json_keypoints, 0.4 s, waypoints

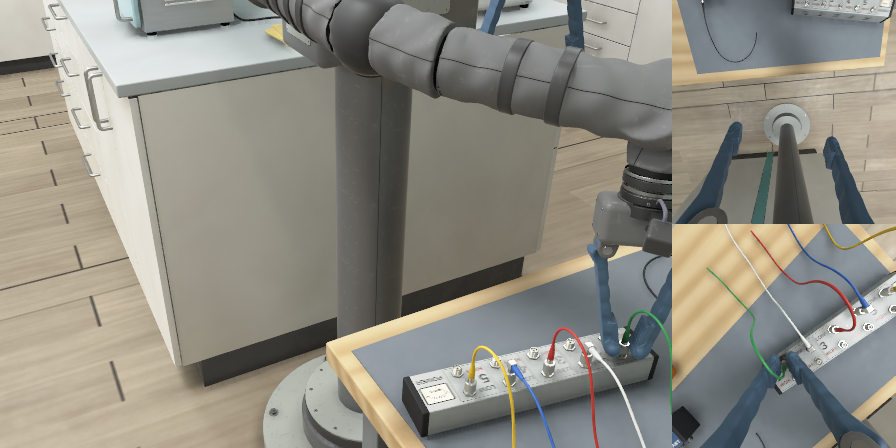R 731 -88 57, 14 -10 -99, -58 -81 0, 10. L 416 2 262, 0 0 -100, -24 -97 0, 124. Camera 1103 -607 546, -77 37 -52, 43 90 -1
{"right": {"points": [713.8, -75.9, 174.9, 739.4, -75.4, 56.8, 721.9, -100.0, 56.7]}, "left": {"points": [416.1, 2.3, 382.1, 398.8, -67.8, 262.2, 433.2, 72.1, 262.0]}}

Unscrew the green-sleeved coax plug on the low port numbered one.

{"right": {"points": [710.1, -88.2, 174.9, 730.7, -77.8, 56.7, 730.7, -98.3, 56.7]}}
